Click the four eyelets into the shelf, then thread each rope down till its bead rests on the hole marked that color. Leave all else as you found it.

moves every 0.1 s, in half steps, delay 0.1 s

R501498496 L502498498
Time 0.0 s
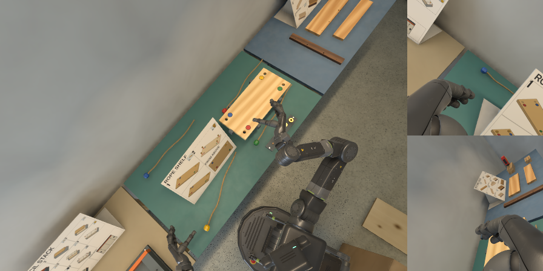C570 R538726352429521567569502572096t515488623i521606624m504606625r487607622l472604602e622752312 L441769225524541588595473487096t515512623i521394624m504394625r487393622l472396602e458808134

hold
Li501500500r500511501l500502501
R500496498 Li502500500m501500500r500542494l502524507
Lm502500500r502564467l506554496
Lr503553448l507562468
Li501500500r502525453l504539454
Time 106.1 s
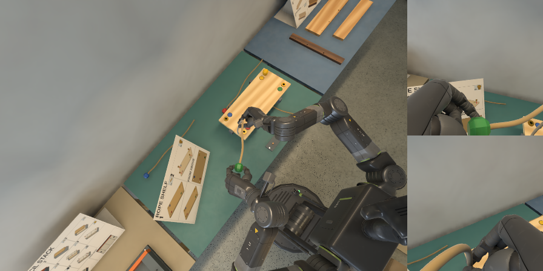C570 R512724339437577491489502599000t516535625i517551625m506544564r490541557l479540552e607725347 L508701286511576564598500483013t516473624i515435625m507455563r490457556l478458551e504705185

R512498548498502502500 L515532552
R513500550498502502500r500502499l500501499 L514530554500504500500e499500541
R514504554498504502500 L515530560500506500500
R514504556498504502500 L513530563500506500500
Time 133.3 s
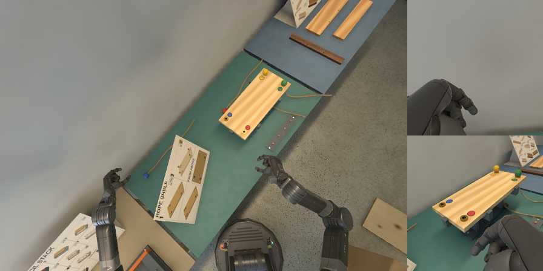C570 R532759299435574517526500597015t515526624i515567626m507544574r490540566l479539559e613772238 L372747289542567561583500444029t515484625i515423626m507457574r490460566l478461560e388736170

hold
hold
hold
L502522498
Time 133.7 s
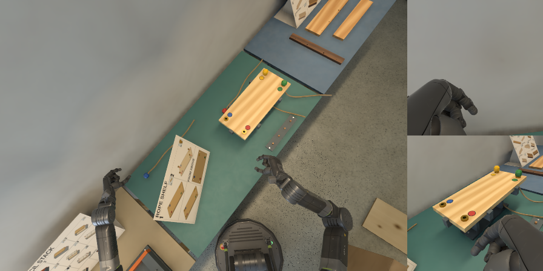C570 R532759299435574517526500597015t515526624i515567626m507544574r490540566l479539559e613772239 L372747289542567561583500444029t515484625i515423626m507457574r490460566l478461560e388736170

R502498498 L500550498
L500578498
L502592500
L502602500
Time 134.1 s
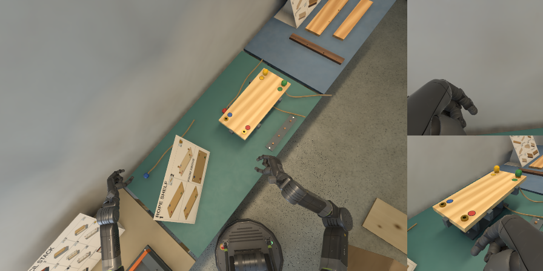C570 R531759299435574517526500597015t515526624i515567626m507544574r490540566l479539559e613772239 L372759289542567561583500444029t515484625i515423626m507457574r490460566l478461560e388737169

L502602500
L500602500
L502602500
L500602500
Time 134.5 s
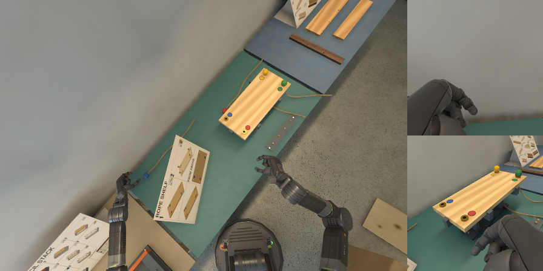C570 R531758299435574517526500597015t515526624i515567626m507544574r490540566l479539559e613772239 L372781289542567561583500444029t515484625i515423626m507457574r490460566l478461560e388740169

L500602500
L500602500
L500598498e507524531
L500578498
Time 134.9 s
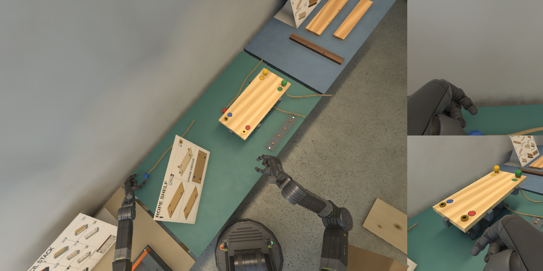C570 R531759299435574517526500597015t515526624i515567626m507544574r490540566l479539559e613772239 L371802289542567561583499444029t515484625i515423626m507457574r490460566l478461560e389745173

L500552500
L500528498
hold
L502496498
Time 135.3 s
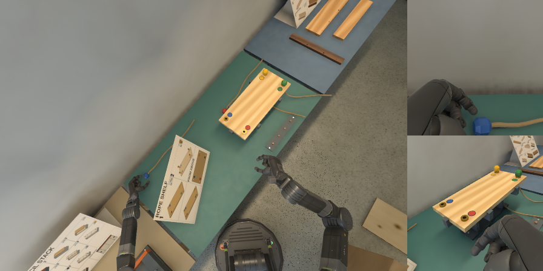C570 R531759299435574517526500597015t515526624i515567626m507544574r490540566l479539559e613772238 L371812289542567561583500444029t515484625i515423626m507457574r490460566l478461560e390749177

hold
hold
L499512516500494502500t500494500i500505500
R502496498 L499528533500488502500
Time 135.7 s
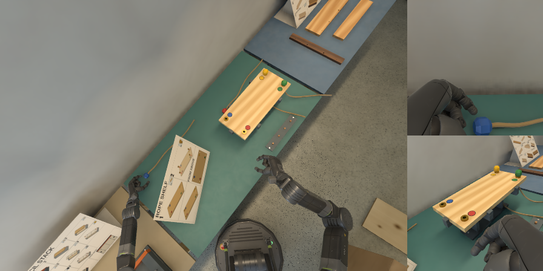C570 R532758299435574517526500597015t515526624i515567626m507544574r490540566l479539559e613772238 L370813290541567562584500445028t515483625i515423626m507457574r490460566l478461560e391749178

L504538536500486500500i500506500
R502498500 L503536522500484500500t500495500i500506500
L502522508t500496500i500506500
L500504500t500495500i500506500
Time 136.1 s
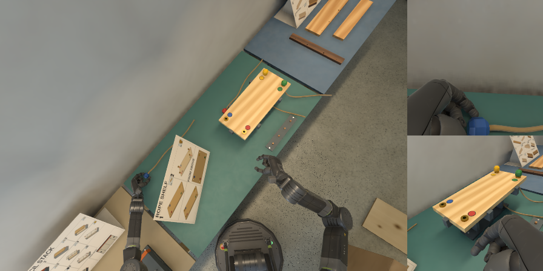C570 R531758299435574517526500597015t515526624i515567626m507544574r490540566l479539559e613772239 L371820296536567565588499452018t515477625i515431626m507457574r490460566l478461560e394758183

Lt500495500i500506500
Lt500499500i500502500
Lt501494498i501506498
L502492500t501489497i502511497m500500497r500500497l501500497
L504470501t501485496i502515496
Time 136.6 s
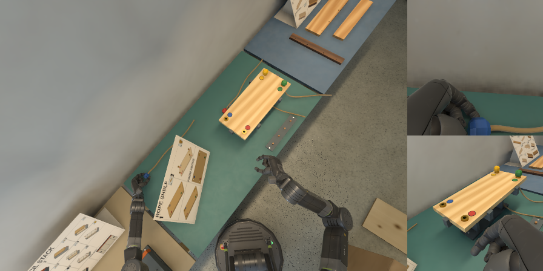C570 R531758299435574517526500597015t515526624i515567626m507544574r490540566l479539559e613772239 L370820296535567565588500453015t515475624i515434626m507457574r490460566l478461560e394758183

L507440503m500500497r500500497
R503498497 L509406504t501485496i502514496m500500497r500500497l501499497
L513388505502498500500m500500497
L515378505m500500497r500500497
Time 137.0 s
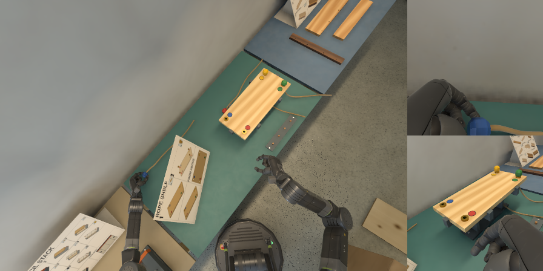C570 R531758299435574517526500597015t515526624i515567626m507544574r490540566l479539559e613772239 L371810297535567565588500453013t515474624i515435625m507457570r490460562l479461556e392754181

L517382504502500500500m500500497r500499497l500500498
L517380504504502499500
L519380504505502497500m500500497r500499497l500500498
L519380502505500497500e495470495
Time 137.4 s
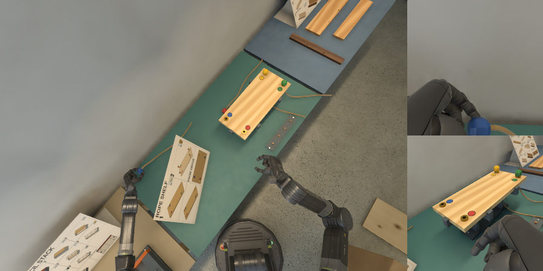C570 R532759299435574517526500597015t515526624i515567626m507544574r490540566l479539559e613772238 L374783298535565567588500453013t515474624i516435626m507457566r490459559l479460553e390746176

L519382504505500497500e498472498
L519380502506500499500m500499498r500499499l500499499
L521380502505500497500
L523380501505498497500
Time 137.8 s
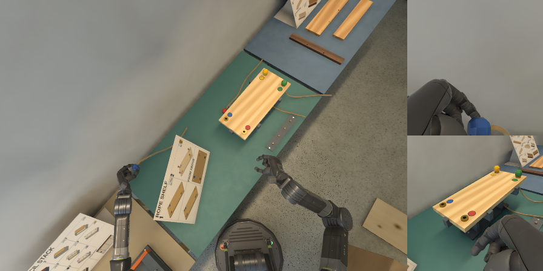C570 R531758299435574517526500597015t515526624i515567626m507544574r490540566l479539559e613772239 L377763299536562569589500454013t515474624i516435626m507456564r490459557l479460552e389742176

L523382501507498496500m500499499r499499499l500499499
L523380501509498496500
L527380500511498496500
L526384498511496496500
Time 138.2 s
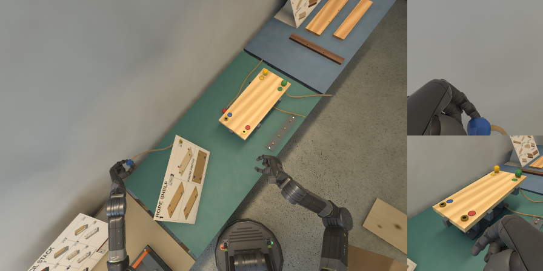C570 R531759299435574517526500597015t515526624i515567626m507544574r490540566l479539559e613772238 L381739300537558573589500455014t515474624i516435626m507455563r490458556l478458551e390738179

L526384496511496496500e505472525
L526384496513494495500
L530382496515494495500
L532382495515494495500
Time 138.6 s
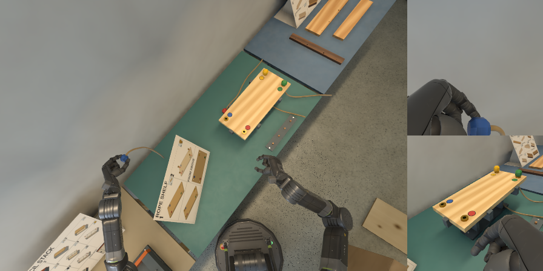C570 R531758299435574517526500597015t515526624i515567626m507544574r490540566l479539559e613772238 L386715300536551578591501458014t515474624i516435626m507455563r490458556l478458551e391733184

L529384494515494495500
L532386495515492495500
L532384495515492495500e522458536
L532382495517492492500e524448534
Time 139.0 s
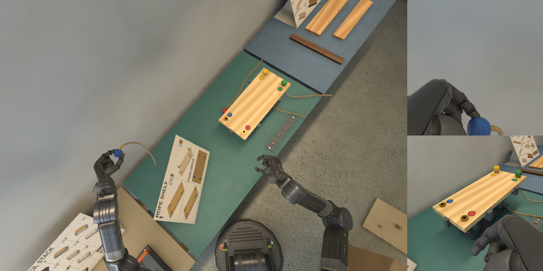C570 R531759299435574517526500597015t515526624i515567626m507544574r490540566l479539559e613772238 L391692300534541585592501462014t515474624i516435626m507455563r490458556l478458551e395728192

L531384493517494492500
L541388489515494495500t502486497r500499500
L550398485513496495500
L571412477513502495500
